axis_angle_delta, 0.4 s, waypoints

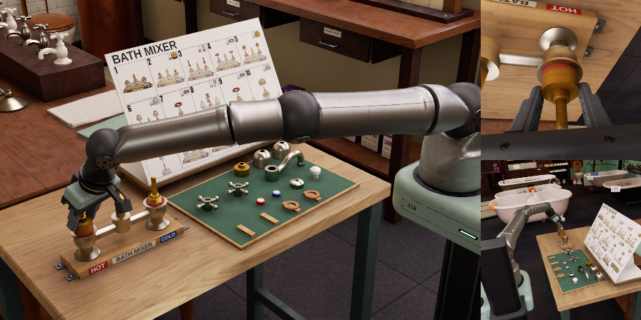R 713 -440 932, 12 -46 -88, 97 26 0, 41. Base. Camera 1186 677 1680, -56 -69 -47, -77 64 -1

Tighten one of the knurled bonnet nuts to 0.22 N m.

rotation: -0.08 -0.11 -0.99 2.4; gripper: 2.9
base: 0.0 0.0 0.0
